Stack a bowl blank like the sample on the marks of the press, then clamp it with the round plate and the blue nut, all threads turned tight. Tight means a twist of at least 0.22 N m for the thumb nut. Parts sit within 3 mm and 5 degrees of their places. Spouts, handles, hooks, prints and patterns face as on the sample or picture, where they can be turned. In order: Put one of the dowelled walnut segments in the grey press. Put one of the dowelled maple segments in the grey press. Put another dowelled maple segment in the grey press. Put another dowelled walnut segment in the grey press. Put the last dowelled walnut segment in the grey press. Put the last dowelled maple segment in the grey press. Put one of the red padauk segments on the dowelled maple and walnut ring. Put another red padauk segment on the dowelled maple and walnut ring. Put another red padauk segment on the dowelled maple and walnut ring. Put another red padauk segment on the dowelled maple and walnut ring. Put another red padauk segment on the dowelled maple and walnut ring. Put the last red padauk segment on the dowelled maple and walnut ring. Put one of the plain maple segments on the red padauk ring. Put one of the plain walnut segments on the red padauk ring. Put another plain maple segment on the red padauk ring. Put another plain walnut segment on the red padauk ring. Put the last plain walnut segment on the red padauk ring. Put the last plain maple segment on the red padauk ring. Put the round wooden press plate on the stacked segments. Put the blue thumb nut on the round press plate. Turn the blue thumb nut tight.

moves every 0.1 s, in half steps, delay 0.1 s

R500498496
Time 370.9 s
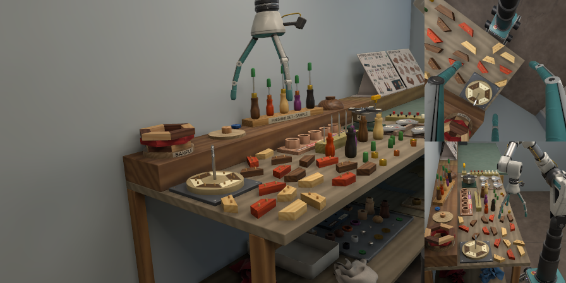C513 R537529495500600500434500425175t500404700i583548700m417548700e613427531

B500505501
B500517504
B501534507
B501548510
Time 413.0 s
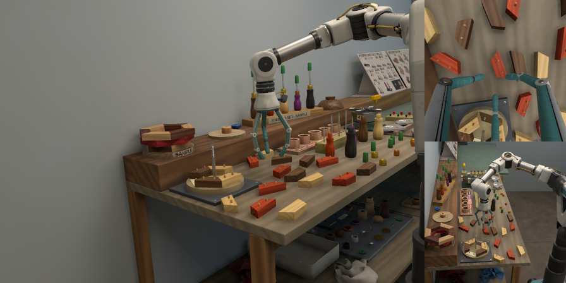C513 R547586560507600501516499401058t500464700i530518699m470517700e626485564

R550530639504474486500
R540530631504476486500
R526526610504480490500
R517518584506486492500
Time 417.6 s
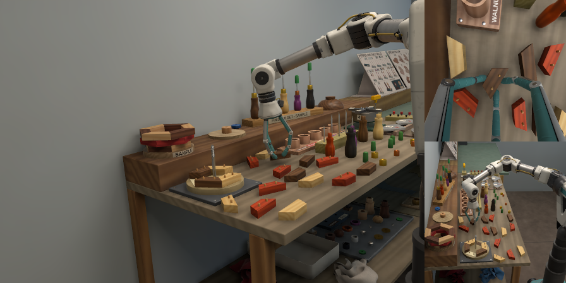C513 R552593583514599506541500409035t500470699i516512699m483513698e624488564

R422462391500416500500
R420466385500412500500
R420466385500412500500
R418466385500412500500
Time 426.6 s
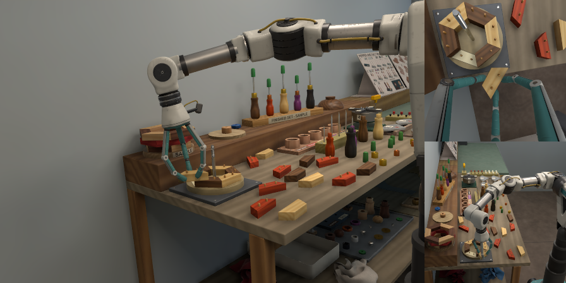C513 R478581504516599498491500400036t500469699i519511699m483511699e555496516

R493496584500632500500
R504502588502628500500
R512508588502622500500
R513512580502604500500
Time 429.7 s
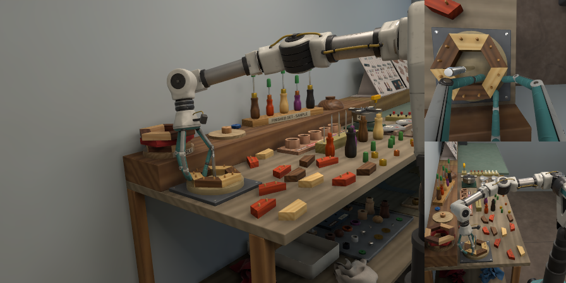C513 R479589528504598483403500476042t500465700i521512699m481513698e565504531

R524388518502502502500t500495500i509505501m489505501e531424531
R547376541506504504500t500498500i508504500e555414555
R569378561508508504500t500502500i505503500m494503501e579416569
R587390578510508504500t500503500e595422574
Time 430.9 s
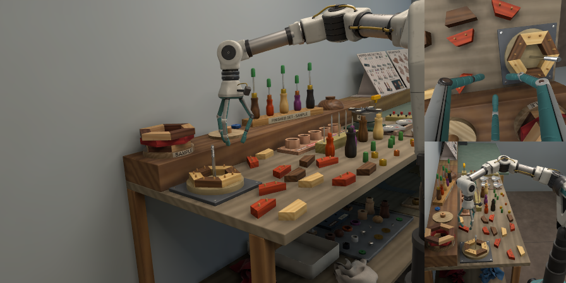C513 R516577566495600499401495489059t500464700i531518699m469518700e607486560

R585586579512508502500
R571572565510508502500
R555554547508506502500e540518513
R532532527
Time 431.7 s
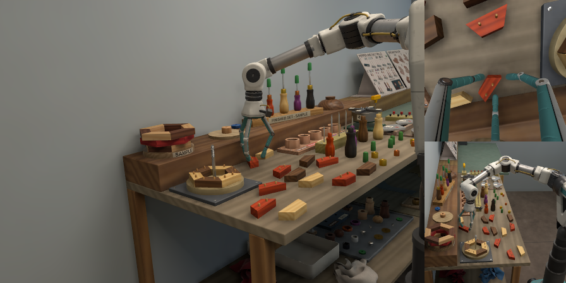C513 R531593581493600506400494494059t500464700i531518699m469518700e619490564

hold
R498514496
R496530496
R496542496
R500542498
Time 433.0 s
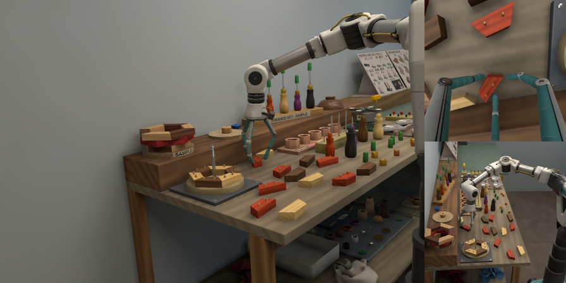C513 R533593583496599510400496494059t500464700i531518699m469518700e619490564

R494488522514500492500
R496496512
R498498502504500498500
hold
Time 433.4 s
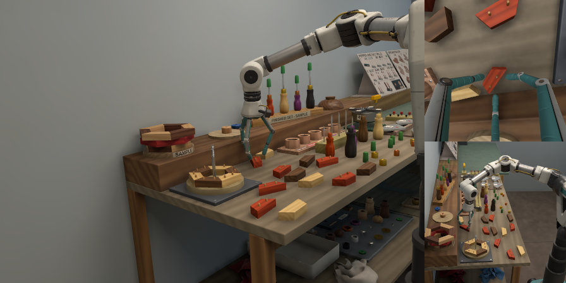C513 R532592587499599516400500494059t500464700i531518699m469518700e616489563

hold
R502514496
R502530496
R504542496
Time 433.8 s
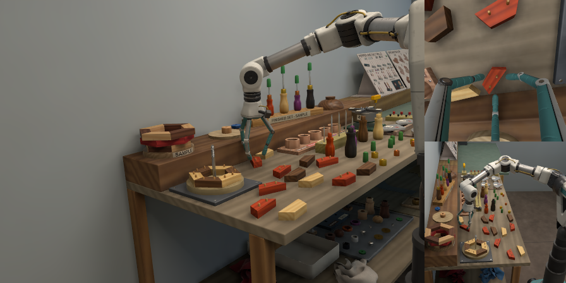C513 R533595586499599516400500494059t500464700i531518699m469518700e616490563

R502540498
R502526498
hold
hold
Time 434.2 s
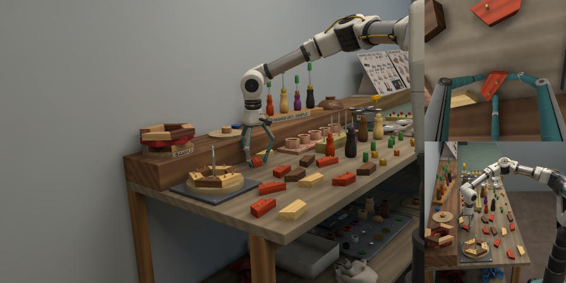C513 R533600586499599516400500494059t500464700i531518699m469518700e615492563

hold
hold
Rt500505500i496498500m504497500
hold
Rt500505500i496498500m505497500
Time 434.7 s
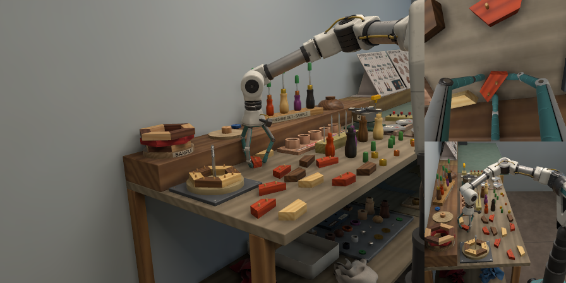C513 R533600586499599516400500494052t500468700i528516699m472516700e615492563

Rt500505500i496498500m505497500
Rt500505500i496498500m505497500
Rt500500499i496497500m500499500
Rt500499500i496497500
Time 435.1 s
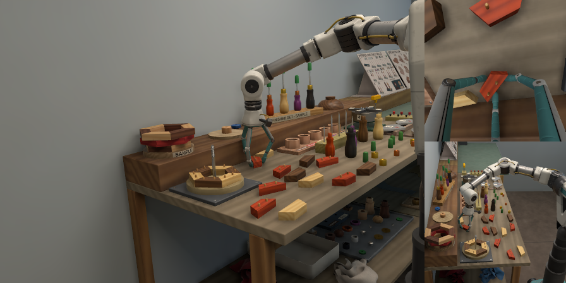C513 R533600586499599516400500494045t500470700i524515699m476515700e615492563

Ri496497500
Ri496497500
Ri496497500
Rt500502499i499498499m502499499
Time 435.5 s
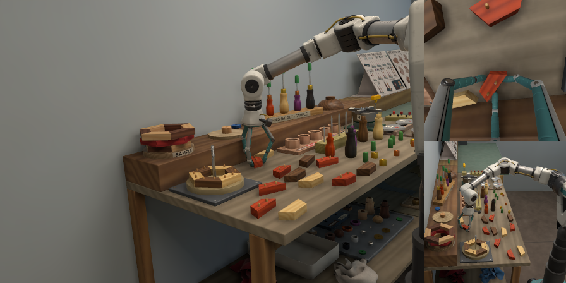C513 R533600586499599516400500494043t500468700i520513700m475514700e615492563

Rt500507498i495496498m507496498
Rt500510497i492494497m511494497
Rt500509498m508494498
Rt500509498i494493498m503495499
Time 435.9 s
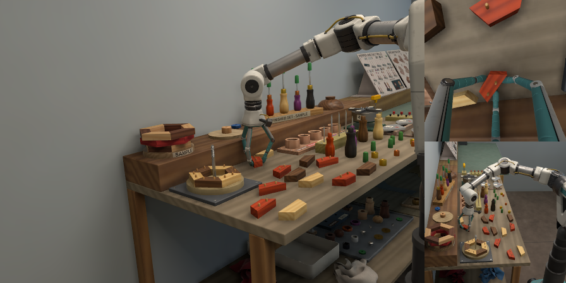C513 R533600586499599516400500494036t500470699i516513698m482513698e615492563

R500496498t500508499i497492499
R500494498m500494500
R500490498
R500478496i498492498
R498462492
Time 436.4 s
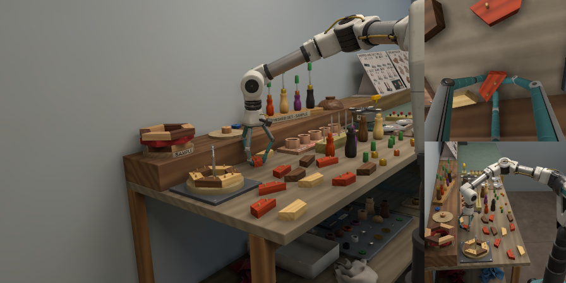C513 R533599587499599516400500494036t500469700i516512699m481512699e615492563

R486442476500496500500i499492499
R467426449500486500500e488464492
R447414419500478500500i500492499m500495499e474456486
R434406397500470500500i495495498m505496498e462450481
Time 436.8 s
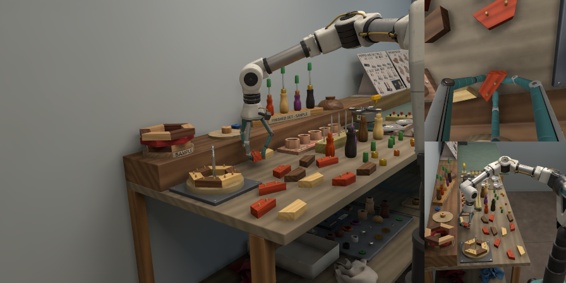C513 R528589581498599516401500488036t500469700i517511699m481512699e614486562

R428404389500468500500
R426402387500468500500
R426402385500466498500
R424400385500466498500
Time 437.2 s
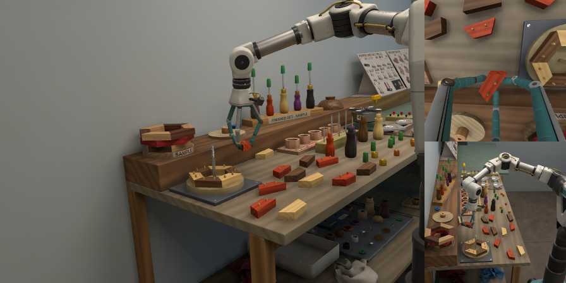C513 R516573563495599515404500471035t500470700i515512698m483512698e606478558

R424406383500466500500
R422412381500466500500
R420438377500464500500
R416472373500462500500e417488447
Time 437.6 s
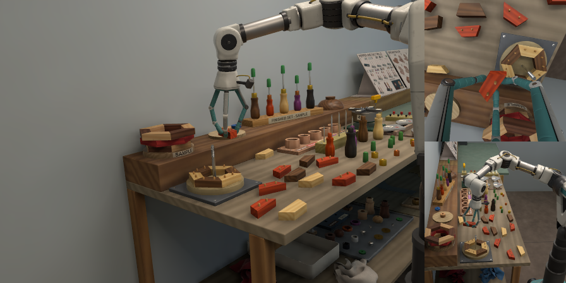C513 R503559544493599514412500453035t500470700i515512698m483512698e595472551

R414514369500462500500
R416546373500464500500
R426572389500468500500
R442592411500474502500
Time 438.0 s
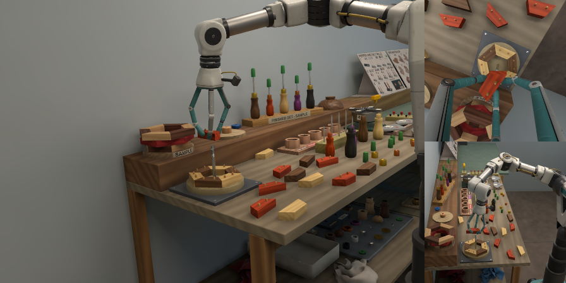C513 R491563526491599513422501437035t500470700i515512698m483512698e579475541

R463596441500482502500
R481588466
R494566486
R500538494
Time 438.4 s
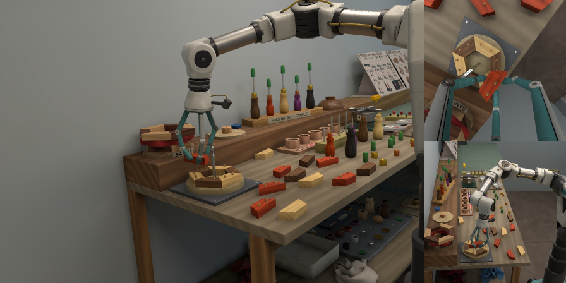C513 R484578517490599512429501430035t500470700i515512698m483512698e573483538

hold
hold
hold
hold
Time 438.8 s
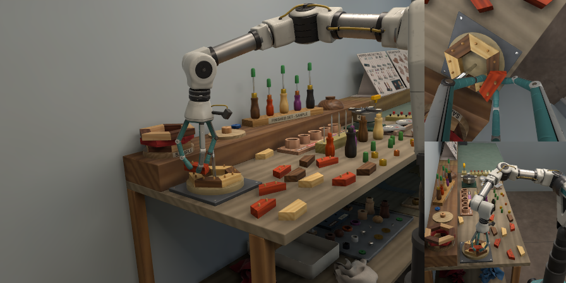C513 R484581517489599511429500430035t500470700i515512698m483512698e573484538

R500508496502500500500
R500516494504500500500
R500520492
R498520494
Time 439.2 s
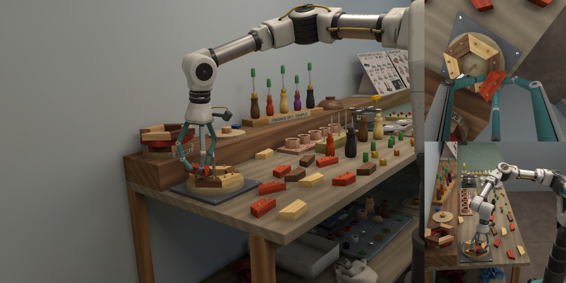C513 R484584516489599513429501430035t500470700i515512698m483512698e572485537

R500520494
R500522496
R500516498
R502512498502500500500
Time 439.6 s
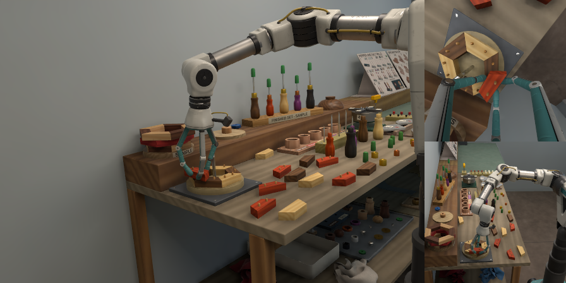C513 R484587516489599513429501430034t500470700i514512698m484512698e571487537

hold
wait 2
R500500498t500504499i499497499m501498499
R500498498t500499500i501500500m500499500
Rm499500500
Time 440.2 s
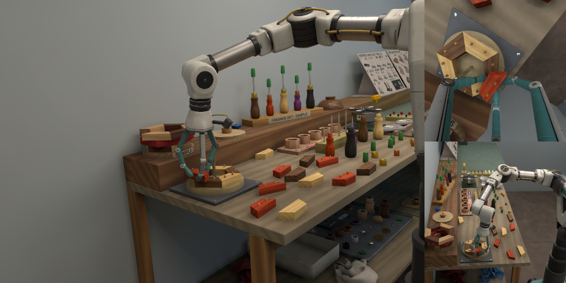C513 R484587516489598514429502430035t500468700i514513698m484513698e571487536

R502492498t500499500i502501500m498501500
R502476498t500498500i502501500m497501500
R504456496500498500500t500497500i503501500m497501500
R514436486498486498500t500493500i512505501m490505501
R530430473496468496500t500496500i513504501m490504501
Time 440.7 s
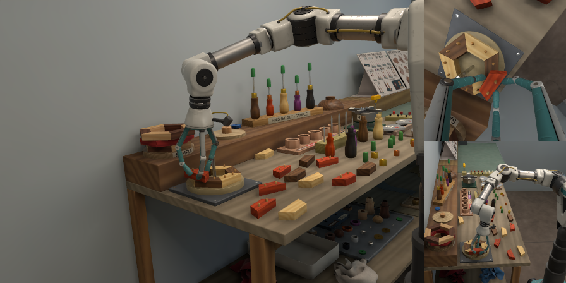C513 R485582516489598513430502429046t500464700i520515698m478515698e572484537

R553444453492440490500t500499500i510503501m491503501
R573468437490416486500t500502500i505501501
R583496425492400482500t500502500
R587516418494394480500
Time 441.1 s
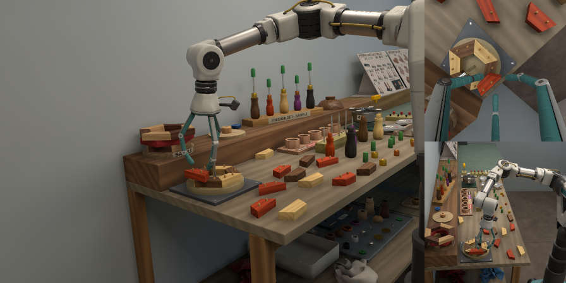C513 R495576507491600505464501407059t500463700i530518700m470518699e578481542

R587532414496394478500e502518506
R587542414498394478500
R586548412502396478500
R587550414506396480500
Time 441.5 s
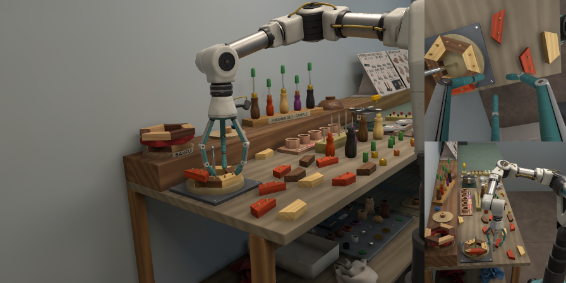C513 R508581495500600501515501401059t500464700i531518700m470518699e577484542

R581548417508402482500
R575544423508410484500
R563536437508426486500
R549526449508444490500
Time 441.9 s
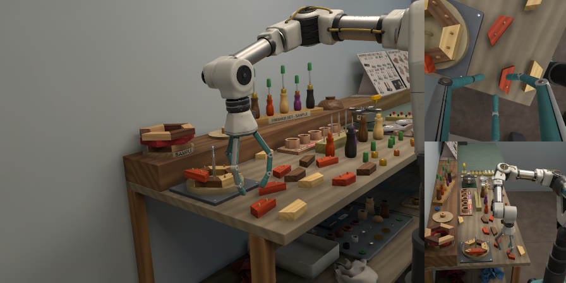C513 R521589482508599508565501424059t500464700i531518700m470518699e572487537

R531516469506466494500
hold
R506502494
hold
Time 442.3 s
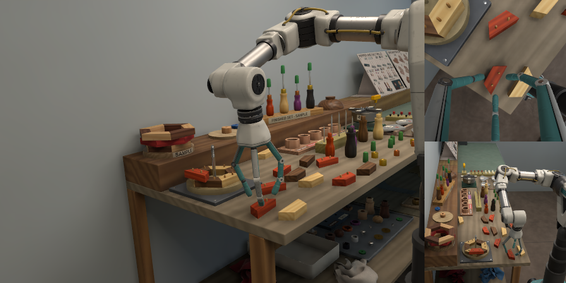C513 R526592478509599512579500438059t500464700i531518700m470518699e569487535

hold
R500498496500500500500
R500506496
R500524498
R500538498
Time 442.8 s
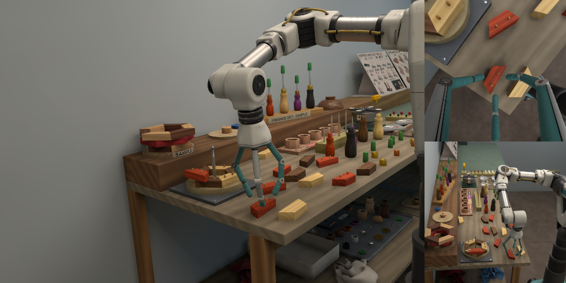C513 R526593478510599512579500438059t500464700i531518700m470518699e569488535

R500542498
R500534498
R500520498
hold
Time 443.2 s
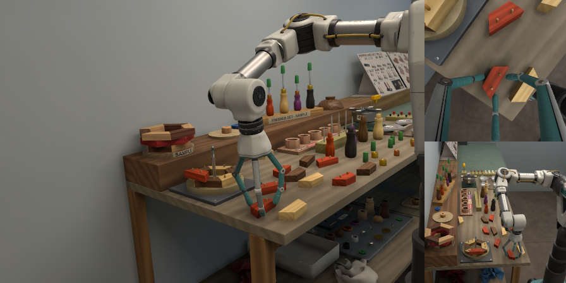C513 R526599478510599512579500438059t500464700i531518700m470518699e568492534

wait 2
Rt500503500i497498500m502499501
Rt500505500i496497500m503498501
Rt500505500i496497500m504497500
Rt500505500i495497500m505497500
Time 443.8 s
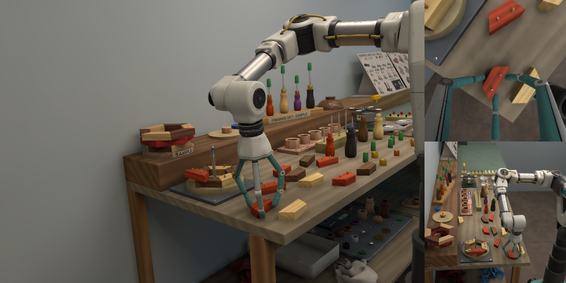C513 R526600478510599512579500438052t500468700i527516700m472517700e568492534

Rt500505500i495497500m505497500
Rt500501500i495497500m505497500
Ri500499500m505496500
Rm505496499
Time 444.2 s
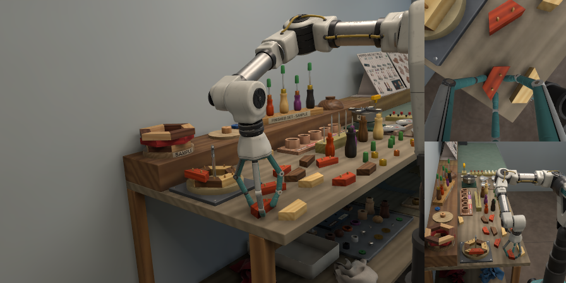C513 R526599478510599512579500438043t500469700i523514700m478514700e568492534

Rt500504499i496497499m502498499
Rt500509498i490494497m505496498
Rt500511497i489493497m507494497
Ri494493498m508493498
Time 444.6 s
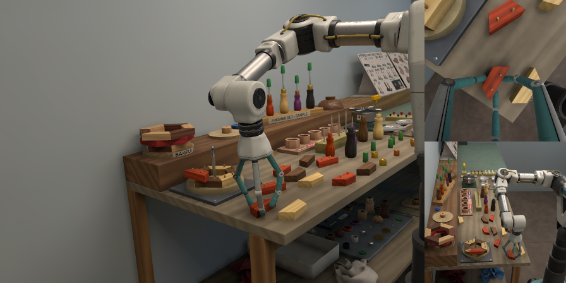C513 R526599478510599512579500438037t500470699i517513699m481513699e568492534

Rt500509498i498493499m505493498
R500494498i499492499
R500490498m502492499
R500476498
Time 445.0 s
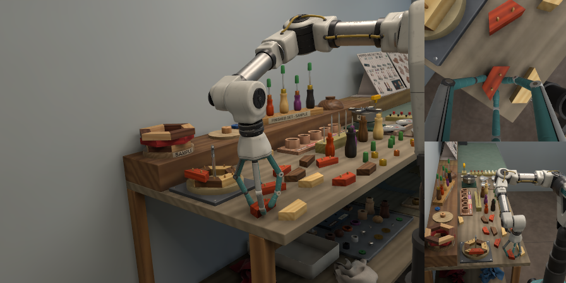C513 R526599478510599512579500438036t500470699i518512699m483513699e568492534

R496462504500502500500
R478450524500514500500i499493499m501492499
R459444551500528500500
R437442575500544500500
